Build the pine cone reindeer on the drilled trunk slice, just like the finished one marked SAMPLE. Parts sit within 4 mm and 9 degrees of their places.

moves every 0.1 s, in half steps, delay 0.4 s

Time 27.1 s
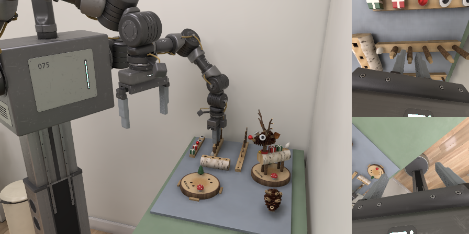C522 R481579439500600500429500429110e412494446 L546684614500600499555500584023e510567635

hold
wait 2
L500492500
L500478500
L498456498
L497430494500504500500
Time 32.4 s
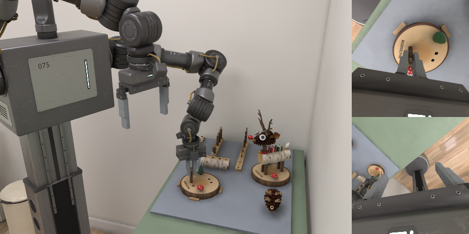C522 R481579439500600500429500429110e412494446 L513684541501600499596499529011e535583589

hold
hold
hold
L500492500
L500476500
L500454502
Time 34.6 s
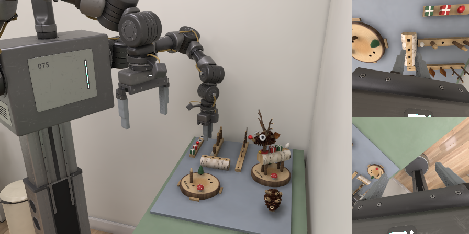C522 R481579439500600500429500429110e412494446 L535666592500600499548501588023e507564638

L537542586502470498500
L527558559502482498500
L513564529
L505556507
L498540498
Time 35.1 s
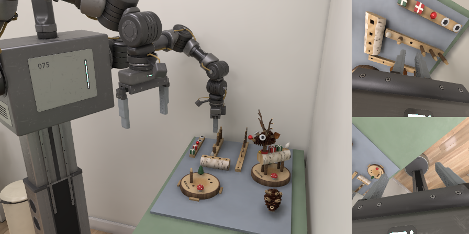C522 R481579439500600500429500429110e412494446 L546670618500600500510500599023e504563640

L498524498
hold
hold
hold
hold
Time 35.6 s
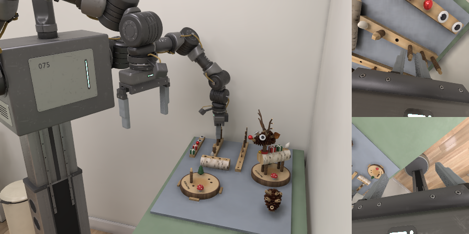C522 R481579439500600500429500429110e412494446 L549684624500600500505500600023e510566635

hold
L498500500500500500485
hold
hold
L500498500
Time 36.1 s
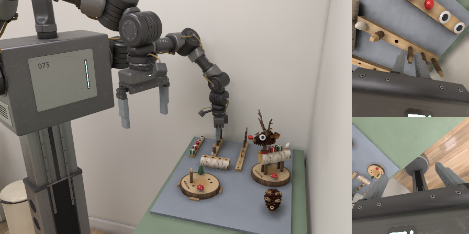C522 R481579439500600500429500429110e412494446 L549684624500600500505500600023e510566635

hold
L500484500500500500497
L500468498500500500497
L501448486500502500497
L501436470500506500504
L500436438500516500500
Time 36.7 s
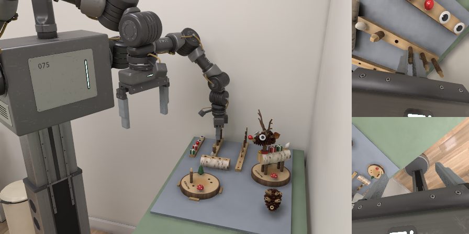C522 R481579439500600500429500429110e412494446 L549684624500600500505500600011e510566635

L494448411500526500500
L487464394500532500500
L482474388500534502500
L476480387500534502500
L472486389500534500500
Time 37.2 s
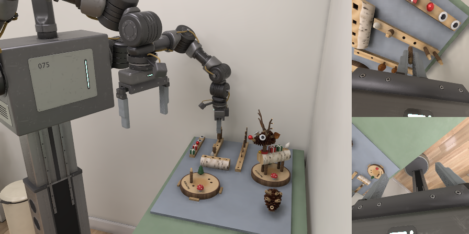C522 R481579439500600500429500429110e412494446 L549670615501600500513500599011e506563638

L467490393500532500500
L463492392500532502500
L461496392500534502500
L459498392498534500500
L455502396500534500500e553512426
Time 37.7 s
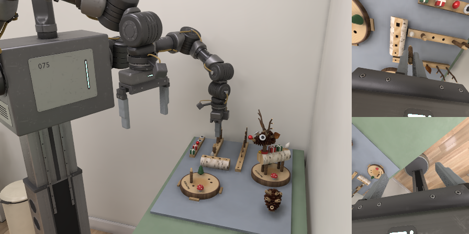C522 R481579439500600500429500429110e412494446 L543665588501600500541499591011e515565630

L451504395500534500500e554510414
L449508399500534500500
L443514401500534502500
L442524408500530502500
L441532414500528500500
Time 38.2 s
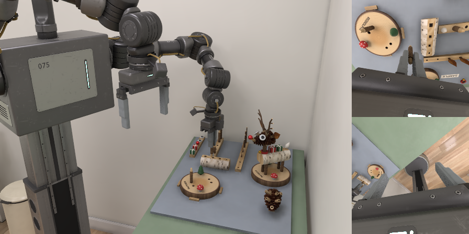C522 R481579439500600500429500429110e412494446 L533664561501600500566499575011e528569612

L451542439498518500500
L463546463498510500500
L481542484e503522470
L492532495
L500516500
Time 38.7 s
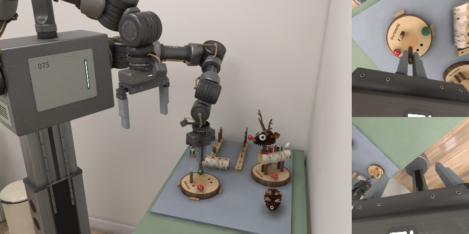C522 R481579439500600500429500429110e412494446 L519670537500600500584499555011e537576587

hold
hold
hold
L498500502
L496500504
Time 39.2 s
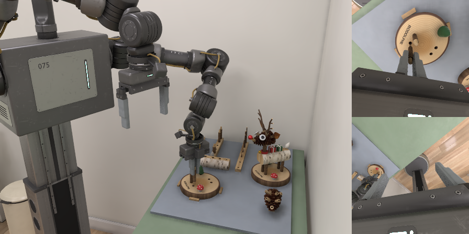C522 R481579439500600500429500429110e412494446 L516678534500600499585500553011e537580583

L495502506
L495504506
L496506504
L498506500
L500508500
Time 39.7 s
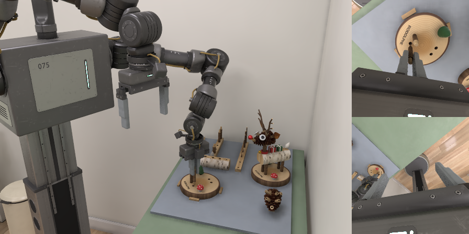C522 R481579439500600500429500429110e412494446 L515678534500600499585500553011e537580584

L500510500
L498510500
L498510500
L500510500
L500510500
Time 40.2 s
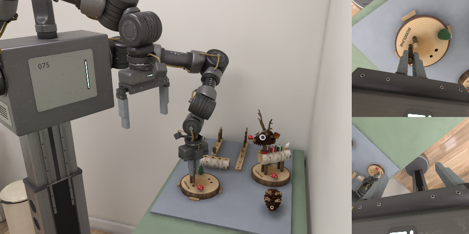C522 R481579439500600500429500429110e412494446 L515680535500600500585500553011e537581584

L500508500
L500508500
L500508500
hold
hold
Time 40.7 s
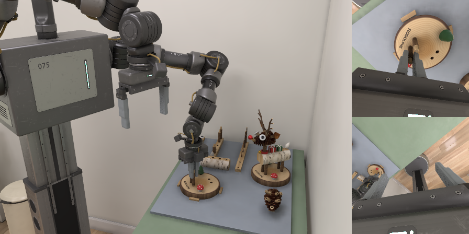C522 R481579439500600500429500429110e412494446 L514683535500600500585500553011e537583584

hold
hold
L498500500
hold
L498500502
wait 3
L500500500500500500512
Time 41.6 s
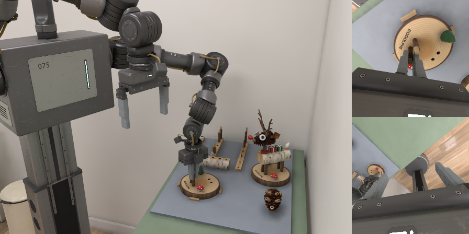C522 R481579439500600500429500429110e412494446 L514684535500600499585500553011e537584584

hold
hold
hold
hold
hold
L498492500
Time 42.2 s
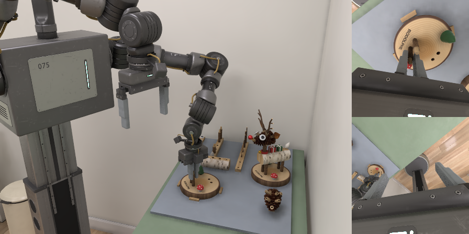C522 R481579439500600500429500429110e412494446 L514684535500600499585500553023e536584584

L498476500
L500454502
L503430508
L511424531500496500500
L526438567500492500500
L535462598500488500500
L542480612500486500500
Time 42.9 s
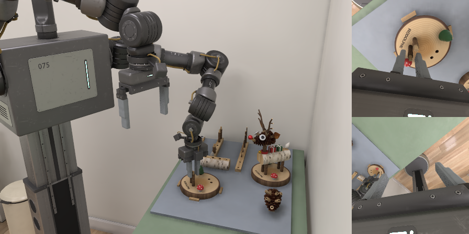C522 R481579439500600500429500429110e412494446 L514678535500600499585500553023e537579586

L542490612500486500500
L542494612502486500500
L542494612502484500500
L540496610500484500500
L540498610500484500500
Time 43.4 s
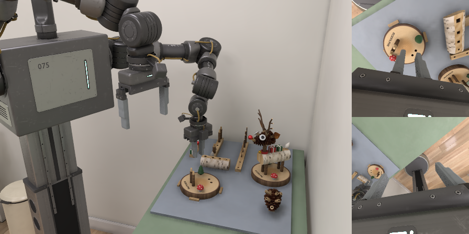C522 R481579439500600500429500429110e412494446 L522666555501600499580500560023e527570613

L542500612500484500500
Re502500500 L544500612500484500500e445488553
L542502612502486500500e450492544
L541504608500486498500e457494530
L540506610502484498500e470492525
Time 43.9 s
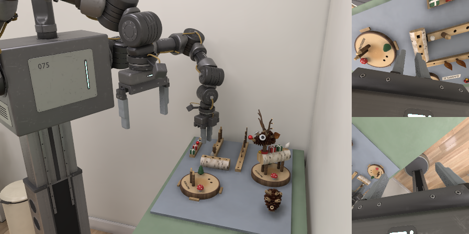C522 R481579439500600500429500429110e412494446 L533665583500600499571500570023e511564634

L542508610500484500500e478496516
L541512608500486500500
L541526602500488500500
L534546587502490498500
L525560560
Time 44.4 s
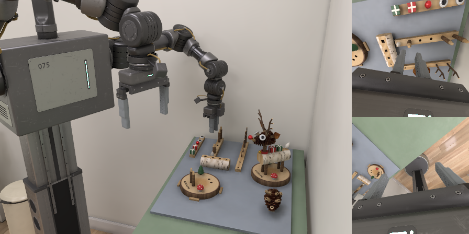C522 R481579439500600500429500429110e412494446 L543666612500600500561500579023e502562642

L511564529
L501556506
L498542498
L498524498
L498510498
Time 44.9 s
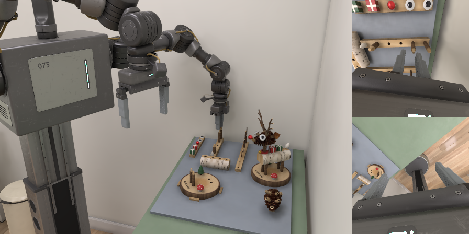C522 R481579439500600500429500429110e412494446 L552676633500600499555500584023e507565638

hold
hold
hold
hold
hold
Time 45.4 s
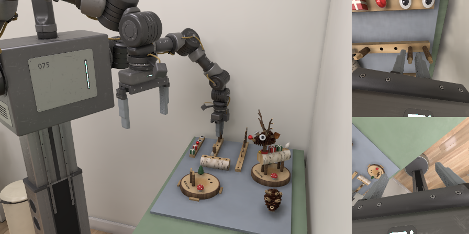C522 R481579439500600500429500429110e412494446 L552684633501600500555500584023e510566635

hold
L500500498
hold
hold
hold
L500500500500500500485
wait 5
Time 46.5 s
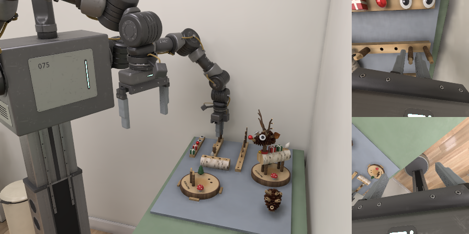C522 R481579439500600500429500429110e412494446 L552684633501600500555500584020e510567635

L500492500
L500476500
L499458494500502500500
L495440484500506500500
L491434461500516500500
L484440432500530502500
